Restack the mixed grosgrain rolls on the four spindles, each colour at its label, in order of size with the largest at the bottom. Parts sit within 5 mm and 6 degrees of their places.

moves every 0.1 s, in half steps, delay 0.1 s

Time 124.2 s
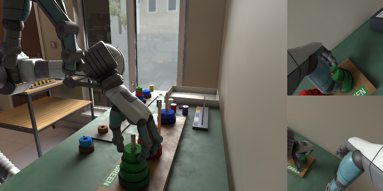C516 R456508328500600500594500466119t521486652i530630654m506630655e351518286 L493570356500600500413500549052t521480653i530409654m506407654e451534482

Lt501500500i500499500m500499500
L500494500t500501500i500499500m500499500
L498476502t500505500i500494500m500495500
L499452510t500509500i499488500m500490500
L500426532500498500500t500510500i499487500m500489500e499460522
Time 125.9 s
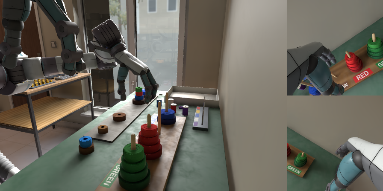C516 R456508328500600500594500466119t521486652i530630654m506630655e351518286 L493552421500600500406500533075t522490653i530394654m505394654e441530538

L498514623500490500500e446510602
L497512621500490502500e444510596
L499512621500492502500e439510592
L500514623502492502500e436508587
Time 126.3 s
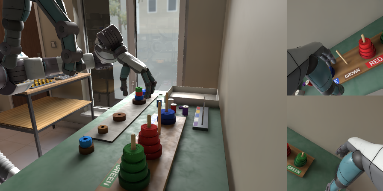C516 R456508328500600500594500466119t521486652i530630654m506630655e351518286 L493554443501600499404501528075t522490653i530394654m505394654e430532558

L500516623502490502500e432510585
L500512623500490500500e426508584
L497512621500490500500e425510578
L498510623500490500500e423506572
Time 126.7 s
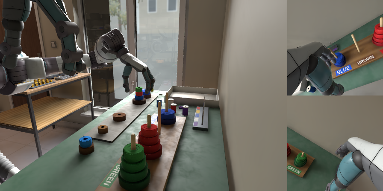C516 R456508328500600500594500466119t521486652i530630654m506630655e351518286 L493557467501600500402501522075t522490653i530394654m505394654e416534576

L499512621500492502500e422504566
L499512621500492502500
L499514621502490500500
L497516621502490500500
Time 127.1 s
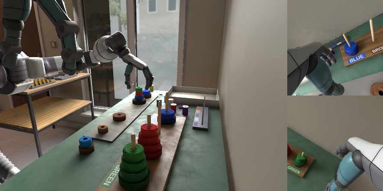C516 R456508328500600500594500466119t521486652i530630654m506630655e351517286 L493560492500600500401500516075t522490653i530394654m505394654e400535589

L500514623500490500500
L500512623500490500500
L499512619500490500500
L498510597
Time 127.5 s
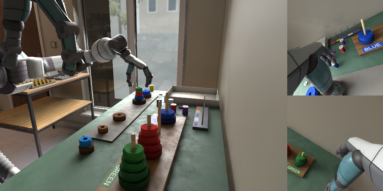C516 R456508328500600500594500466119t521486652i530630654m506630655e351517286 L493562516500600500400500509075t522490653i530394654m505394654e384535598

L499508571500496500500
L501504536
L502500514
hold
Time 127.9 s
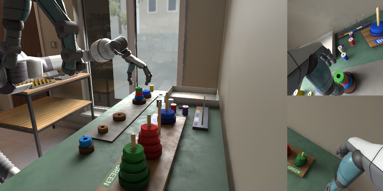C516 R456508328500600500594500466119t521486652i530630654m506630655e351517286 L493564529500600500400500507075t521490653i530394654m505394654e378535601

hold
hold
L499516496500498500500t500495500i500504500m500503500
L499534492t500492500i500507500m500507500
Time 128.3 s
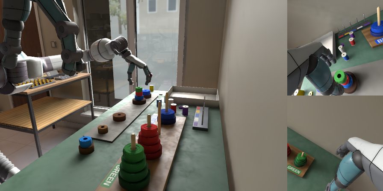C516 R456508328500600500594500466119t521486652i530630654m506630655e351517286 L493564529500600500400500506074t522489653i530395654m505395654e378535601

L499544492t500489500i500510500m500510500
L499540496t500489500i500511500m500511500
L500528498t500490500i500511500m500511500
L498516498t500491500i500511500m500511500
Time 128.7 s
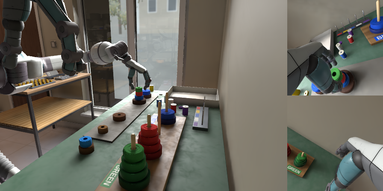C516 R456508328500600500594500466119t521486652i530630654m506630655e351517286 L493572528500600500400500506048t522476653i529408654m505408654e377535601

Lt500491500i500505500m500505500
Lt500498500i500505500m500505500
Li500502499m500501499
L502498500t500493498i500506499m500504499
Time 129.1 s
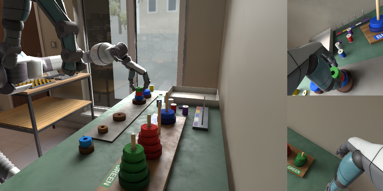C516 R456508328500600500594500466119t521486652i530630654m506630655e351517286 L492573528500600500400500506040t522474654i530414655m505413655e377535601

L502488498t501484496i500509498m501505498
L501476490t501483496i500509498
L500462468500504500500t501486497i500509498m501507498
L500456439t501489499i500508499m500506499
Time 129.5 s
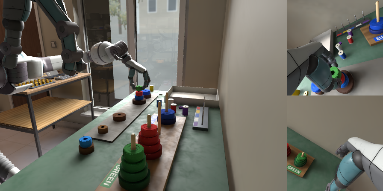C516 R456508328500600500594500466119t521486652i530630654m506630655e351517286 L492568525500600500400500506037t522471653i530415654m506413654e379535600

L501462409502508500500
L502476389502508502500t501489498
L503486379500510502500e583500457
L502488377500510500500t501488497e583494451
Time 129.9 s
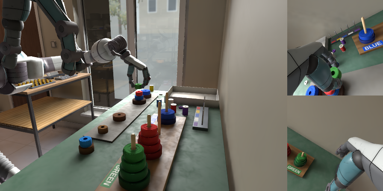C516 R456508328500600500594500466119t521486652i530630654m506630655e351517286 L493563505500600500401500512037t522472653i530416655m506414655e394536593

L501486379500510500500t501486497i499508498e578492450
L501486379500510500500t501488497i499507498e581498443
L503486379498508500500t501487497e579494440
L503488379500508500500t501488498
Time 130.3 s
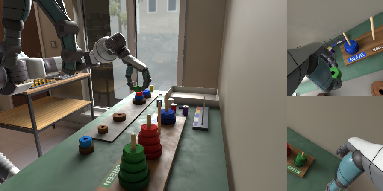C516 R456508328500600500594500466119t521486652i530630654m506630655e351518286 L492560481500600500402500518037t522472653i530415655m506414655e409535581

L503486379500510500500
L501488379500510500500
L501486379498510498500e569490423
L503486379498510498500
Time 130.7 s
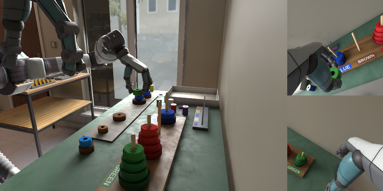C516 R456508328500600500594500466119t521486652i530630654m506630655e351518286 L493557456500600500403500524037t522472653i530416654m506414655e425534566

L501486379500510498500
L501488379500508500500e563492407
L503488379500508500500e558488404
L503486379500510500500e552482403
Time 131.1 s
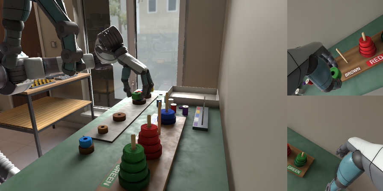C516 R456508328500600500594500466119t521486652i530630654m506630655e351518286 L493555432500600500405500530037t522472653i530416654m506414655e437531547

L501488379500510500500e548484399
L501484381498510498500t501487497e542486400
L501488381498510498500t501488498e537490398
L503488379498510498500t501486497i500508498e533488395
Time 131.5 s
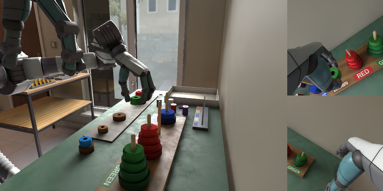C516 R456508328500600500594500466119t521486652i530630654m506630655e351518286 L493552408500600500407500537037t522472653i530415654m506414655e445528527

L503488379500508498500t501488498i500507499e529486392
L501488379500508498500t501486497i500508498m500506498e523484392
L501490379500510498500t501484497i500509498e518486389
L501490379498510498500t501483496i500510497m501507497e513490394
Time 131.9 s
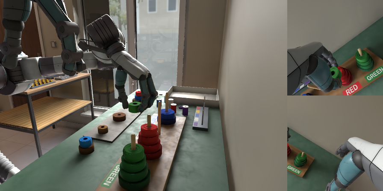C516 R456508328500600500594500466119t521486652i530630654m506630655e351518286 L493550384500600501410499543037t522472653i530416654m505414655e450525505

L503494379498510500500m501507498e508494390
L501500383498508500500e503494395
L502504403500508498500e499496413
L501506429e498500436
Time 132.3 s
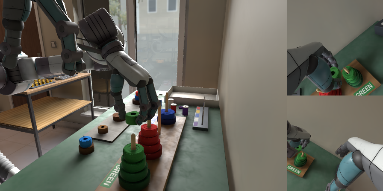C516 R456508328500600500594500466119t521486652i530630654m506630655e351518286 L493549360499600501412499548036t522472653i530416654m506414654e450524483

L502506466498502498500e498502472
Le499500494
Lt501485497i499508498m500506498
L498500502t501489498i499506499m500505499
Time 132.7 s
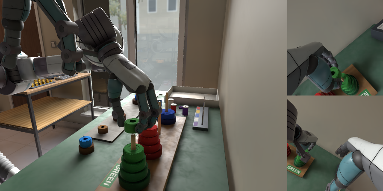C516 R456508328500600500594500466119t521486652i530630654m506630655e351517286 L493550356500600500413500549037t522472653i530416654m506414654e450523480

hold
hold
L500508500
L498516500
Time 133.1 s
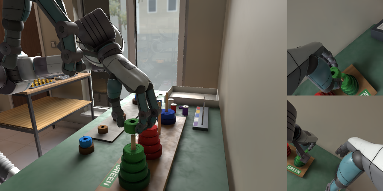C516 R456508327500600500594500466119t521486652i530630654m506630655e351517286 L493551356500600500413500549037t522472653i530415655m506413655e450524480

L498524500
L500530500
L500548500
L500560500
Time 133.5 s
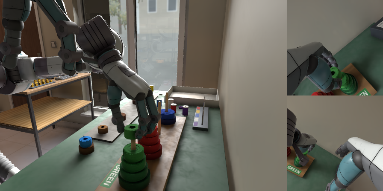C516 R456508328500600500594500466119t521486652i530630654m506630655e351517286 L493557356500600500413500549037t522472653i530415655m506413655e451528480

L500550500
L500528500
hold
L500502500
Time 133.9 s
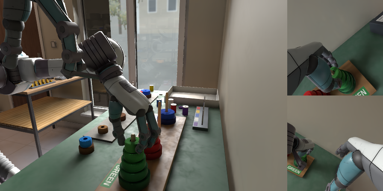C516 R456508328500600500594500466119t521486652i530630654m506630655e351517286 L493564356500600500413500549037t522472653i530415655m506413655e451532481

Lt500487498i500508498m500506498
Lt500489498i500507498
Lt500487497i500508498
Lt500493499i500504499m500503499
L500500500t500499500i500499500m500500501
Lt500501500m500499500
Li500499500m500499500
L500500500t500501500i500499500m500499500
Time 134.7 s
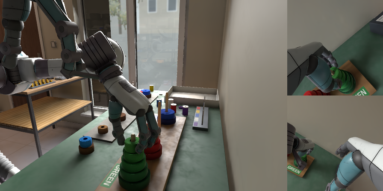C516 R456508328500600500594500466119t521486652i530630654m506630655e351517286 L493564356500600500413500549040t522474653i530414654m505413655e451532481

L500498500i500498500m500498500
L500486502t500505500i500494500m500494500
L501464504t500508500i500490500m501491500e500476498
L499444522500498500500t500510500i500489500m501490500e500464512
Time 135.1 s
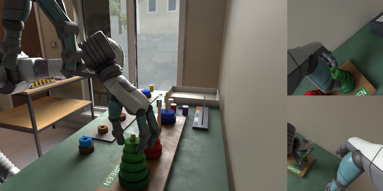C516 R456508328500600500594500466119t521486652i530630654m506630655e351518286 L493562356500600500413500549047t522476653i530410654m505409655e451530481

L498436551500496500500t500511500i500489500m500490500e499464540
L500446583500494500500t500509500i500490500m500491500
L500468609500492500500t500505500
L499486621500492502500e494498608
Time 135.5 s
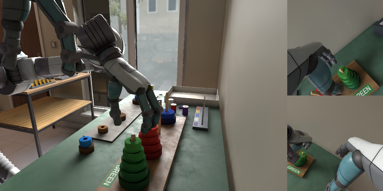C516 R456508328500600500594500466119t521486652i530630654m506630655e351518286 L493551370501600500411501545073t522489653i530395654m506395655e451526493

L500496625500490502500
L499498623502490502500
L497504621502492502500
L497508621502492502500e475508606
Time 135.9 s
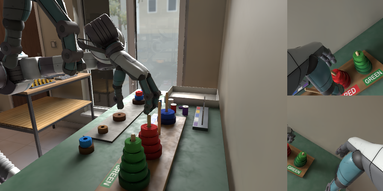C516 R456508328500600500594500466119t521486652i530630654m506630655e351518286 L493550392501600500408501540074t522489653i530395654m506395655e448527515

L500516623500490502500e469512609
L500518623500490502500e464512609
L500520623500490502500e459518606
L497520621502492500500e454512601
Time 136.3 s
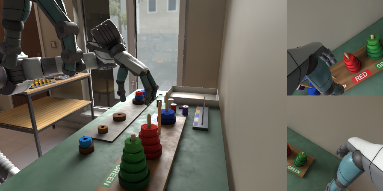C516 R456508328500600500594500466119t521486652i530630654m506630655e351518286 L493553416500600499406500535074t522489653i530395654m506395655e442530537

L497520621502492500500
L499518621502492502500
L499518621500490502500
L499518621500490502500e435510593
